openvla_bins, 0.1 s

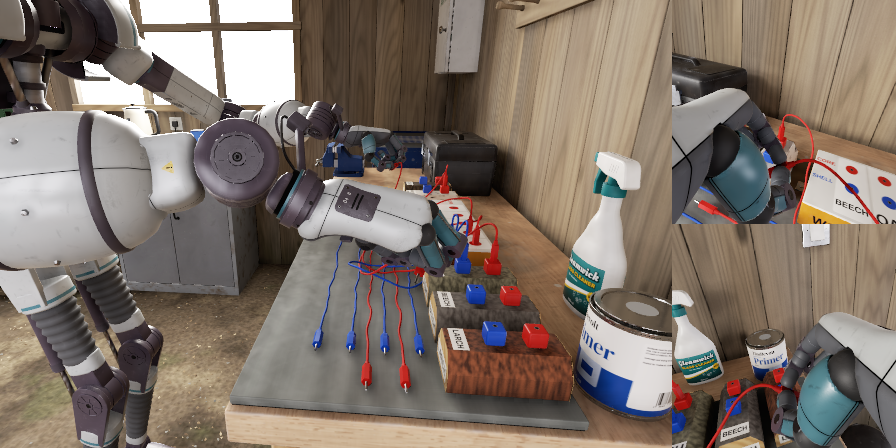R 110 49 498, 51 56 66, 78 3 -63, 0, tips 24 46 133, 28 70 135, 9 55 82. L 167 -157 1125, 49 84 -21, -82 38 -43, 0, tips 24 -46 133, 27 -71 136, 9 -54 85. Base. Camera 377, 0 -94 -33

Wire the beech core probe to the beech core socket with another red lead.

135 127 128 138 135 124 0 128 129 128 128 128 128 128 128 129 135 130 123 116 123 122 0 128 128 128 128 128 128 128 128 128 128 128 128
